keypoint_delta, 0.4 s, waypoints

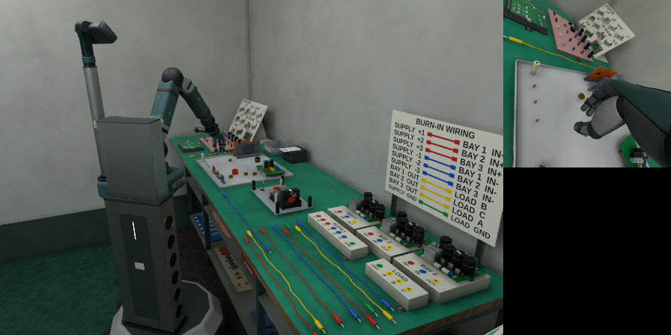R -209 624 2086, 0 100 -1, 46 1 89, 24, tips 15 27 124, 21 66 125, 4 66 126. Base. Camera 1527, -1 33 94, 100 3 0

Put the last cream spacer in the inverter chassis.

R384518627512500502489500501t500500500i500500500m500500500 B500500500
